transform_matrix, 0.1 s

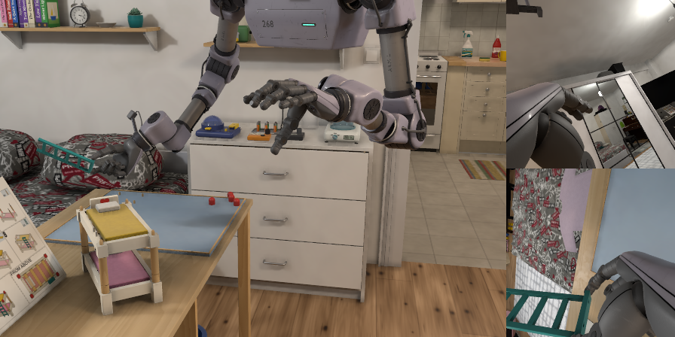R 316 -517 234, 98 -16 -10, -17 -52 -84, 33, tips 16 14 124, 23 78 125, 5 45 62, -12 43 55, -28 40 51. L 476 232 478, 80 -27 -54, -56 -1 -83, 96, tips 15 12 123, 26 -105 124, 5 -106 125, -16 -106 122, -40 -102 103. Base. Camera 1226 815 679, -74 -61 -28, -63 78 0
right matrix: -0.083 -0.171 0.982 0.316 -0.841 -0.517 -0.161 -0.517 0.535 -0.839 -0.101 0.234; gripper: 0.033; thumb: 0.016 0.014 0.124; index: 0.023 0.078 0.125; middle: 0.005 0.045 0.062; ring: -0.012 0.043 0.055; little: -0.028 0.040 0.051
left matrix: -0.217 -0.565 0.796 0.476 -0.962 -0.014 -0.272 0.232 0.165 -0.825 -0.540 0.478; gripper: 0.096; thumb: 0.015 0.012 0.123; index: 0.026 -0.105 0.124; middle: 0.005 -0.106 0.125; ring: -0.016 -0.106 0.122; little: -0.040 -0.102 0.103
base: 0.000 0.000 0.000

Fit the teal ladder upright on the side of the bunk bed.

right matrix: -0.219 -0.155 0.963 0.337 -0.874 -0.408 -0.264 -0.513 0.434 -0.900 -0.046 0.256; gripper: 0.018; thumb: 0.019 0.036 0.120; index: 0.021 0.055 0.120; little: -0.028 0.040 0.050
left matrix: -0.217 -0.565 0.796 0.476 -0.962 -0.014 -0.273 0.233 0.165 -0.825 -0.541 0.478
